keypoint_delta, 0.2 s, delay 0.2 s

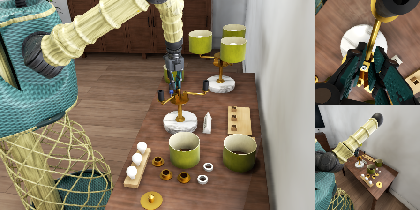R 39 715 1316, 0 100 0, 95 1 30, 15. Base. Camera 937, -4 53 84, 100 7 0

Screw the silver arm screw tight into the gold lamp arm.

R487501488520501479480500523 B500500500
